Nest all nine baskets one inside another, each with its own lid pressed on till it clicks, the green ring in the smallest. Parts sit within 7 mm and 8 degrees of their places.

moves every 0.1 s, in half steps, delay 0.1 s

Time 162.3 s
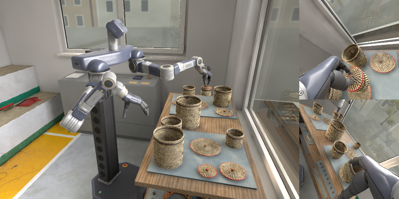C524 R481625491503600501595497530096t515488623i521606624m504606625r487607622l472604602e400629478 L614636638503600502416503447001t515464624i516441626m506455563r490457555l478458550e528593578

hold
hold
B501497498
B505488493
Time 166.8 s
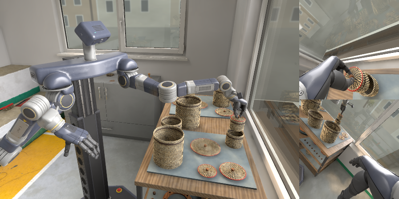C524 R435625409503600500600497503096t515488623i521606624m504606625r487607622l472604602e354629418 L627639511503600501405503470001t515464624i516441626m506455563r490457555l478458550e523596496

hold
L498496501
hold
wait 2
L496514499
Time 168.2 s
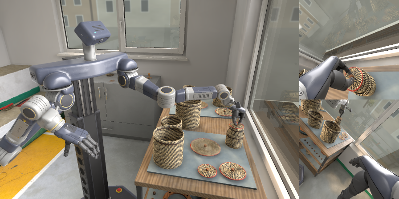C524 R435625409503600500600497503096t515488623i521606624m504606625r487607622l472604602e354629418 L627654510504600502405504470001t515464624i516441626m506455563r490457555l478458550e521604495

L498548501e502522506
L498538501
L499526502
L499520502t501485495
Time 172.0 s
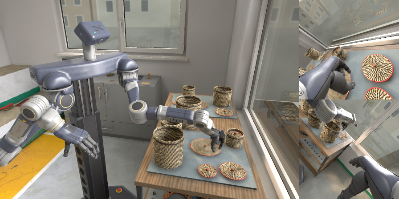C524 R435626409503600500600497503096t515488623i521606624m504606625r487607622l472604602e354629418 L583667464504600502416505445015t515475624i515433625m507456574r490459566l479461560e484617477

L446524446500490500500e487504498
L460518460500492500500
L479510479
L493502496
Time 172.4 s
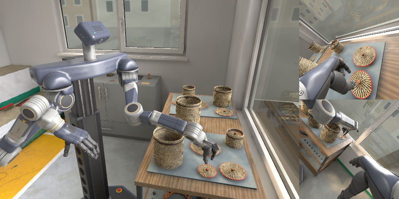C524 R435625409503600500600497503096t515488623i521606624m504606625r487607622l472604602e354629418 L572672452504600503420505440015t515475624i515433625m507457574r490459566l479461560e481618477

hold
hold
hold
L501514504
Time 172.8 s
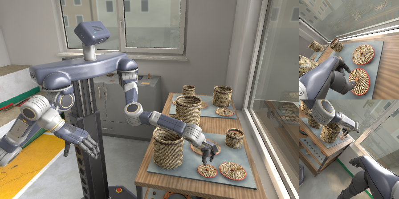C524 R435625409503600500600497503096t515488623i521606624m504606625r487607622l472604602e354629418 L572672452503600502420504440015t515475624i515433625m507457574r490459566l479461560e481618477

L502530506t500495500i499502500
L500536506t500494500i499503500
L500532506i500503500
L499530504t500495500i500504500
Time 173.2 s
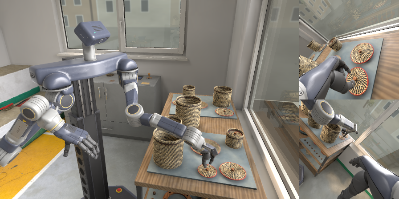C524 R435625409503600500600497503096t515488623i521606624m504606625r487607622l472604602e354629418 L572678452503600503420504440010t515470624i515435625m507457574r490459566l479461560e482621478

L499526502t500496500i500504500
L499516502t500496500
Lt500496500i500504500
Lt500496500i500504500
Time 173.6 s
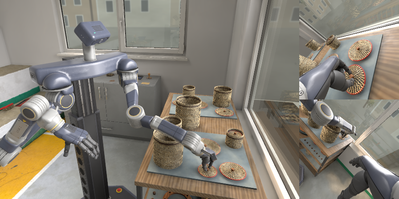C524 R435625409503600500600496503096t515488623i521606624m504606625r487607622l472604602e354629418 L572682452504600502420504440003t515466624i515438625m507457574r490459566l479461560e483622479

Lt500495500i500501500
Lt500497499i500502499
Lt501492497i501507497m500500498r500500499l500499499
Lt502487495i502513496m500500497r500500497l501500497
Lt502485495i503514496
L501496504m500500497r500500497l501500497
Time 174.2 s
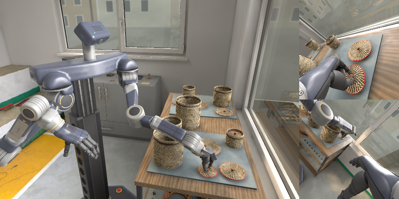C524 R435625409503600500600497503096t515488623i521606624m504606625r487607622l472604602e354629418 L572682452503600502420504440000t515464624i516440625m507456572r490459564l479461558e483623479

L501474504500502500500i502513495m500500497r500500497l501500497
L504448507500506500500m500500497e488476487
L515426521500508500500m500500497r500500497l500500498
L531418539500510500500m500500497r500500497l500500498
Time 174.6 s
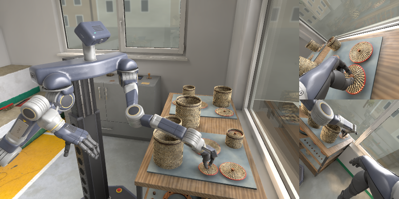C524 R435626409503600500600497503096t515488623i521606624m504606625r487607622l472604602e354629418 L573675453503600502419504442000t515464624i516441625m507456569r490459561l480461555e481618477

L549432556500512500500t501491497i501509497m500500497
L564454570500512500500t501495498i501505499m500500497r500499498l500499498e531478499
L570464579500510500500m500499498l500499499
L570466579500510500500t501494498
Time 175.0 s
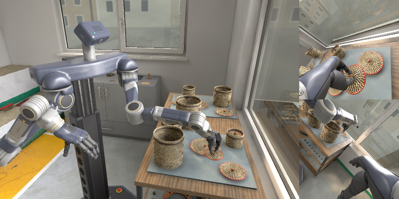C524 R435625409503600500600497503096t515488623i521606624m504606625r487607622l472604602e354629418 L585662466503600502414504449001t515464624i516440625m507456565r491459558l479460552e486614476

L570466577500512500500r499499499l500499500
L568466577500512500500r499499500e557472514
L570468577500512500500e562468519
L570472579500510500500e566472526
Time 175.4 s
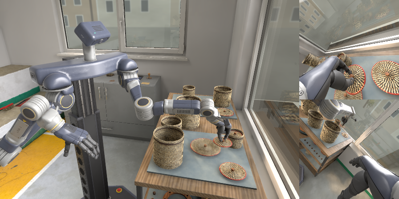C524 R435625409503600500600497503096t515488623i521606624m504606625r487607622l472604602e354629418 L600655482503600502410503457002t515464624i516440625m507455565r490458558l479459552e498608479

L571484581499510498500e571482533
L573492580498512499500e571482541
L573498582498512501500t501493498i501507498e572484551
L570498579500510500500t501492498i501508498e572486557
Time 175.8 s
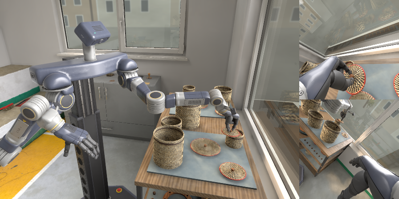C524 R435625409503600500600497503096t515488623i521606624m504606625r487607622l472604602e354629418 L616652499502600501407503465002t515464624i516440625m507455565r490458558l479459552e514603488

L555500565499508498500t501490497i501510497m500500499r500499499l500499499
L539500546499506498500t501489496i501511496r500499498
L520498523499504498500t501490497i501509497
L505498509t501494498i501505498
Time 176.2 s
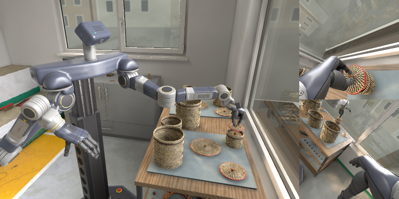C524 R435625409503600500600497503096t515488623i521606624m504606625r487607622l472604602e354629418 L628652511503600501405503470001t515464624i516441625m507455564r490457557l478458551e523602497

Lr500500501
Lm500500501l501501501
Lt501494499
hold
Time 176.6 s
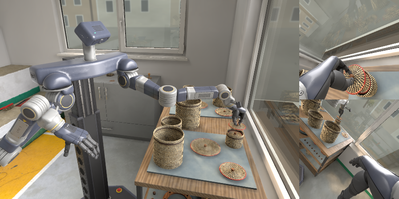C524 R435625409503600500600497503096t515488623i521606624m504606625r487607622l472604602e354629418 L628652512503600501405503470002t515464624i516440625m507455564r490457557l478459552e523602497

hold
L493516498
L489534493
L492534494
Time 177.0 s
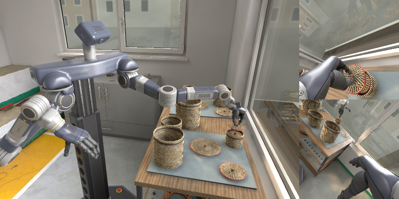C524 R435625409503600500600497503096t515488623i521606624m504606625r487607622l472604602e354629418 L627654511503600501405503470002t515464625i516440625m507455565r490457558l479459552e522604496

L495524497
L496520499
L496518501
L499516502
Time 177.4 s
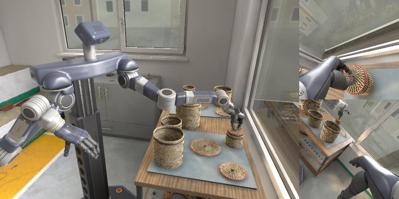C524 R435625409503600500600497503096t515488623i521606624m504606625r487607622l472604602e354629418 L626660510503600501405503470002t515464625i516440625m507455565r490457558l479459552e521607496

L499516502
L499518502
L499524502t501493498i501507498
L499524502t501492497i501509497m500500499r500500499l500499500
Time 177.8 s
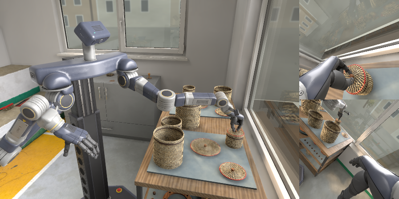C524 R434625409504600500600496503096t515488623i521606624m504606625r487607622l472604602e354629418 L626662510504600501405504470001t515464624i516440625m507455565r490457558l479459552e522609497

Lt502491497i502511497l500499499
Lt502490497i502513496
Lt501487496i502514496
L499518502i502514495m500500499r500499499
